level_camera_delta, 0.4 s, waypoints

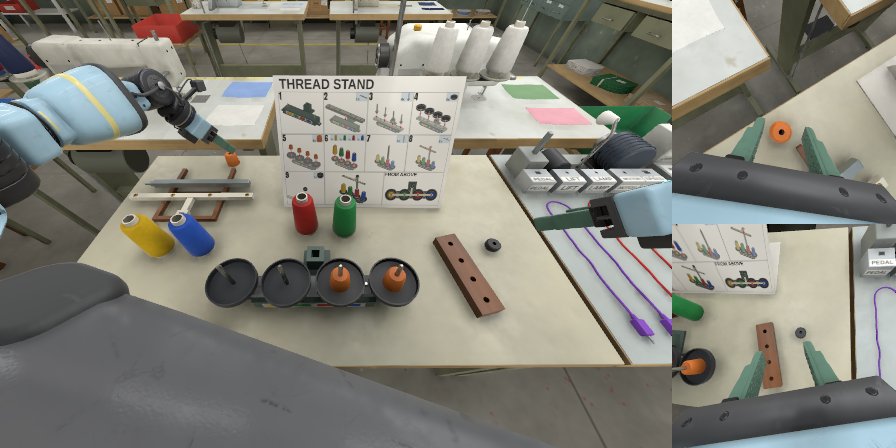R 343 267 210, -14 86 48, 96 0 27, 52. L -331 393 591, 35 87 36, 72 0 -70, 52. Base. Head 17 53. Camera 1220, 0 80 60, 100 0 0

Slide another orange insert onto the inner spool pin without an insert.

R500500500499499499500 L500526500500500500506 B500500500
